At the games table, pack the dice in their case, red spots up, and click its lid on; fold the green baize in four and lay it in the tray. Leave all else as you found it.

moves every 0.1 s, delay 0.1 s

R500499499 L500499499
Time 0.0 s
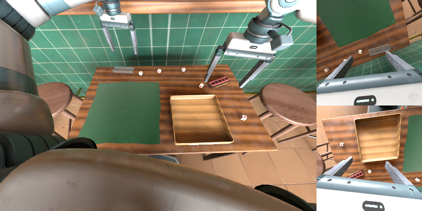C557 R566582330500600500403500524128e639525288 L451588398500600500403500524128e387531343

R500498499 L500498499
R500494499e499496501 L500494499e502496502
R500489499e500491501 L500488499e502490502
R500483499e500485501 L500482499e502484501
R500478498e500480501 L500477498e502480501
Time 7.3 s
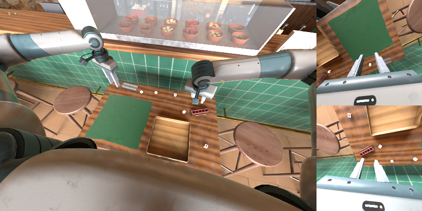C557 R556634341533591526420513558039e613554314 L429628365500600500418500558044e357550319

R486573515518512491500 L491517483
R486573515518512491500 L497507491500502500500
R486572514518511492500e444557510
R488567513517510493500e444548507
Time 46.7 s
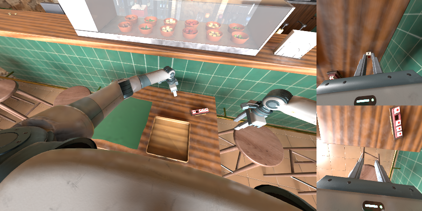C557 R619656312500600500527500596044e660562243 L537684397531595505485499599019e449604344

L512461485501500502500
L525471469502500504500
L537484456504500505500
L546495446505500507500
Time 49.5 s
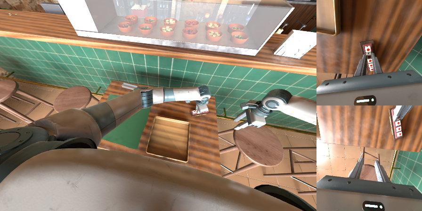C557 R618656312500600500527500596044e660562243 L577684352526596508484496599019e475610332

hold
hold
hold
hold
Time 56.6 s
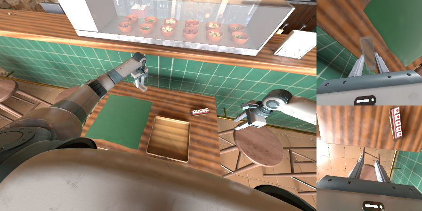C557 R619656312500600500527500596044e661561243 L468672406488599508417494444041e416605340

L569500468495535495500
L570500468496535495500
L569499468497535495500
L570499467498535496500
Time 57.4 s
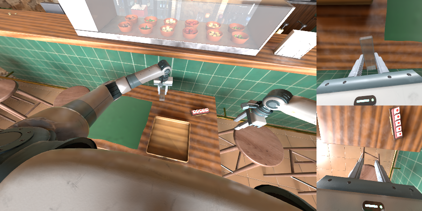C557 R619656312500600500527500596044e661561243 L514672385502600506402501520041e437608341

L569499469501536495500
L569499468502535495500
L570499468503535495500
L569499468503535495500
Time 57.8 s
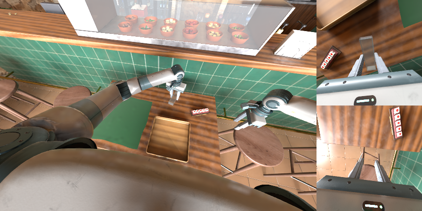C557 R619656312500600500527500596044e660562243 L537672374510599505419505558041e451608341

L569499468504535495500
L569499468505535495500e549492493
L569500467505534495500e550491491
L568499468506534495500e551490489
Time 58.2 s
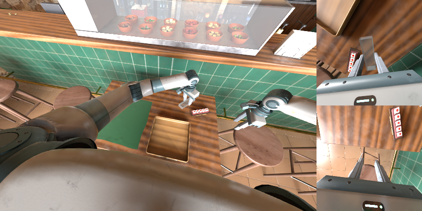C557 R618656312500600500527500596044e660562243 L561673363517598504450505587041e467606339

L561500471506530495500e547492487
L551502477506526496500e540494486
L534511484504517497500e529499487
L519517490502510498500
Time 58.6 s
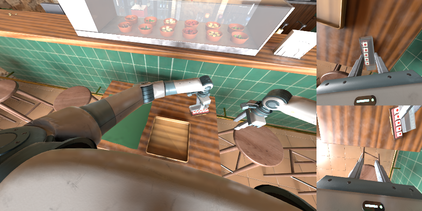C557 R618656312500600500527500596044e660562243 L581675355523597504482500598041e481603334

L507515495
hold
hold
L499499499
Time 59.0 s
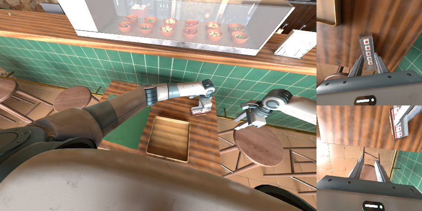C557 R618656312500600500527500596044e660562243 L582678354524597504484500599041e483605332

hold
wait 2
L500504499
L502509498500500499500
L502511498
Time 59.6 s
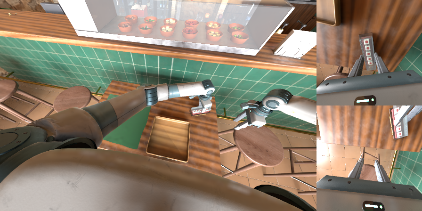C557 R618656312500600500527500596044e660562243 L583680354524597504484500599041e484605332

L501509498
L499508499
L498508499
hold
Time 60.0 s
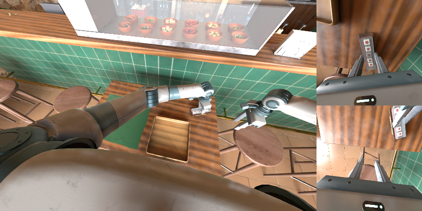C556 R618656312500600500527500596044e660562244 L583683354524597504484500599041e485607331

L499504499500500500500
hold
hold
hold
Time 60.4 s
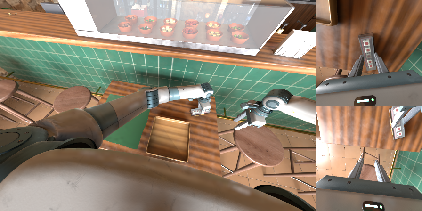C557 R618656312500600500527500596044e660562243 L583684354524597504484500599041e485607330

hold
L499503500
L499507500
L499509499
L499512499
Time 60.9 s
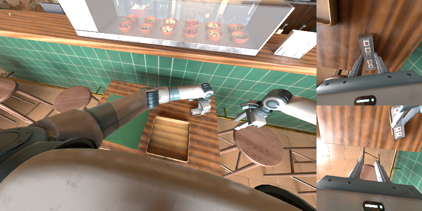C556 R619656313500600500527500596044e661562244 L584685354524597504484500599041e486607330

L499514499
L499515499
L499515500
L499513500
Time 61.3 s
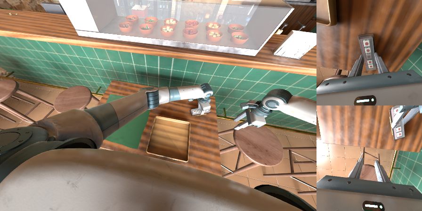C556 R619656313500600500527500596044e661562245 L584685355525597504484500599041e486608330

L498508500
L498503499
L498497499
L498492499
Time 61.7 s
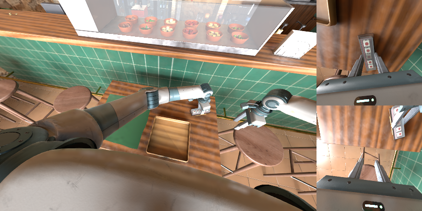C556 R619656313500600500527500596044e660562244 L584685354525597504484500599041e485608330

hold
L499492499
hold
hold
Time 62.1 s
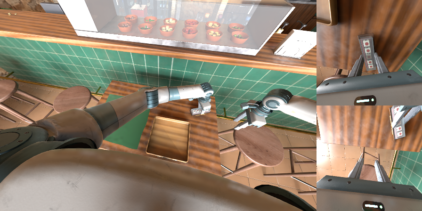C557 R618656312500600500527500596044e660561243 L583683354524597504484500599041e484607330

hold
hold
L499501499
L499503499
L499503499
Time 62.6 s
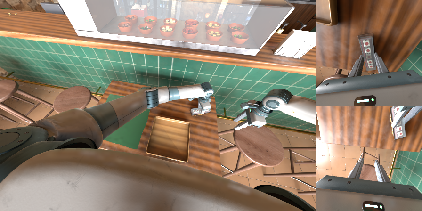C557 R618656312500600500527500596044e660561243 L583684354524597504484500599041e485607330

L499502499500500500511
hold
hold
hold
R499499499500500500508 L498497499
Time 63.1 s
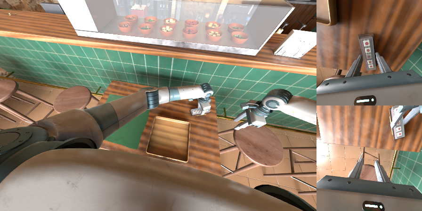C557 R618656312500600500527500596044e660562243 L583685354524597504484500599052e485607330

R498499499 L497484499
R496499499 L494469499500500500495
R486500497500501500495 L482458497501501500500e479488519
R475502495 L466458494501503501500e465490523
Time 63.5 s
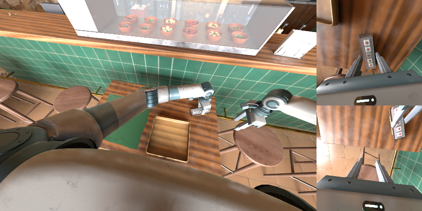C557 R617656312500600500528500596050e660562244 L581677353524597504484500599047e481605333

R460504492500501499500 L446471490501506502500e448497523
R448505490500501499500 L431485488500507503500e437504519
R442506489500502499500 L422496486500508503500e430508515
R440507489500502499500e486515537 L419500485500508503500e428507511
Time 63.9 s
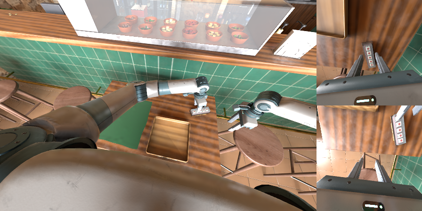C557 R604658310501600500529500596047e658565252 L565670351523597504490498599047e461606340

R441507488500502499500e484517539 L419501484501508503500
R441507488501502499500e480520541 L419502484501508504500
R441507488e477522542 L419502484500509504500
R440507488500502500500 L419502484500509504500
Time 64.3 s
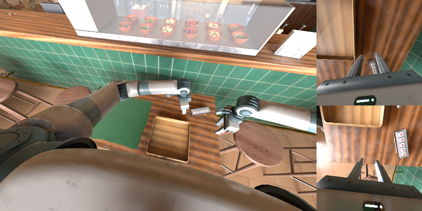C557 R585661306502600500531499595047e652572265 L538670346520598504499496600047e436607342

R441507488500502500500 L418502484500509503500
R440507489500503499500 L418502484500508503500
R440507488 L418502485500508503500
R440507488500502499500e455530545 L419502485500508504500
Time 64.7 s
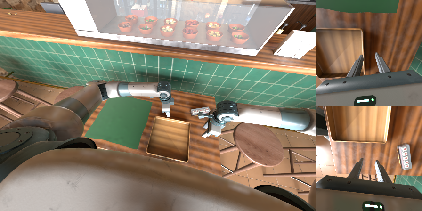C557 R565663303503600500534499594047e640582281 L511670342517598503509495599047e411604339

R441507488500502500500e452528542 L419502485500508504500
R441507488500502500500e449528540 L420501485500508504500
R442507488500502499500e446528537 L421500485500508503500
R442507488501502499500 L421501485500508503500
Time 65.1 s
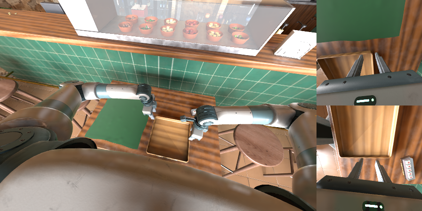C557 R545666299504600500536499593047e624592295 L483671337514599503519495598047e387598331

R441507488501502499500 L421501485500508503500
R441507489501502500500 L421501485500508503500
R442507488500502500500 L421500485500509503500
R443507488500502500500 L421500485500509503500
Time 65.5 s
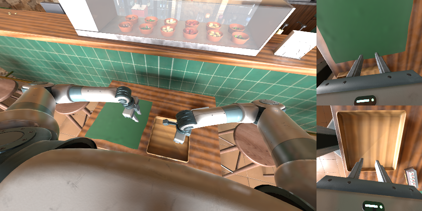C557 R525669296505600501538497592047e603602305 L456672333511599502529495596047e364586318

R443506488500502500500 L422500485500508503500
R444506489501502500500e438516512 L424500485500508503500
R452505490501502500500e445505514 L435500486500506503500
R462504492e456495515 L449500490500505502500
